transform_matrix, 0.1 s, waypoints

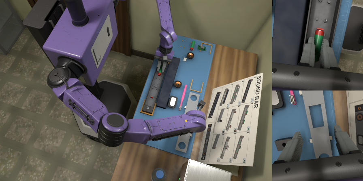R 598 -158 95, 0 28 -96, 100 0 0, 68. L 382 132 32, 0 -39 -92, -100 0 0, 16. Base. Camera 486 -544 1160, -16 40 -90, 95 31 -2
right matrix: 0.005 1.000 -0.002 0.598 0.960 -0.005 0.280 -0.158 0.280 -0.004 -0.960 0.095; gripper: 0.068
left matrix: 0.000 -1.000 -0.002 0.382 -0.920 0.001 -0.392 0.132 0.392 0.002 -0.920 0.032; gripper: 0.016
base: 0.000 0.000 0.000

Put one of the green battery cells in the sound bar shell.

right matrix: 0.005 1.000 -0.002 0.598 0.960 -0.005 0.280 -0.157 0.280 -0.004 -0.960 0.095
left matrix: 0.000 -1.000 -0.004 0.382 -0.920 0.001 -0.392 0.132 0.392 0.003 -0.920 0.031; gripper: 0.026
